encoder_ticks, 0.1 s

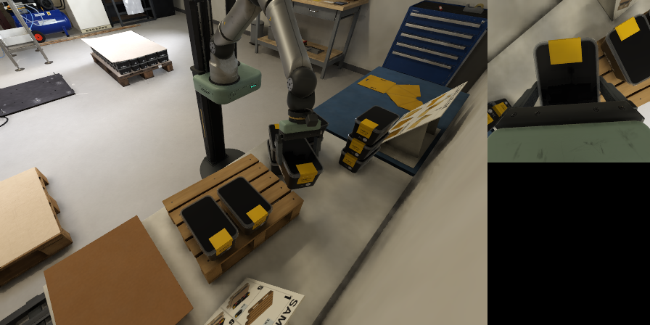R joints 8 44 -17 80 11 38 6, 684 -227 998, 29 -18 -94, -51 -86 0, 109. Torso joints 569. Base. Camera 921 -681 1484, -50 47 -73, 68 73 0
2134,2547,1860,2959,2172,2482,2115,109,569,0,0,2048

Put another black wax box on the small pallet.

2216,2542,1928,2966,2177,2466,1966,90,569,0,0,2048
